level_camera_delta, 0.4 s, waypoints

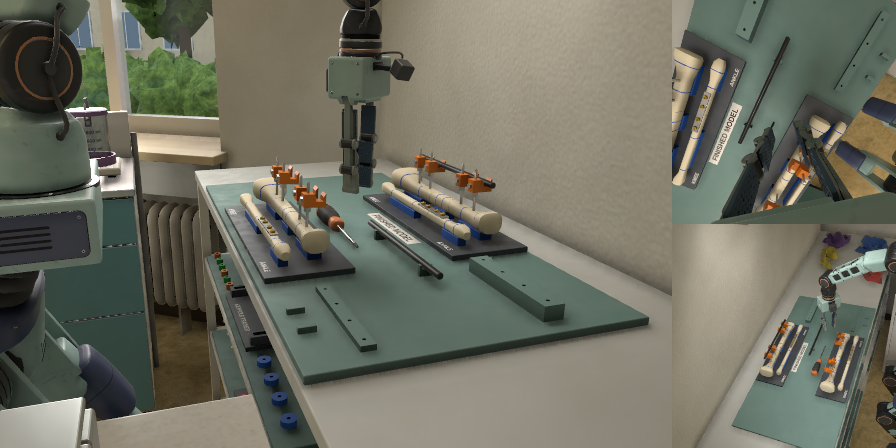R 34 210 938, -1 100 0, -50 -1 -87, 35. Base. Camera 357, 0 29 96, 100 0 0

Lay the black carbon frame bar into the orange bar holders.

R563546504499578499500 B500500500
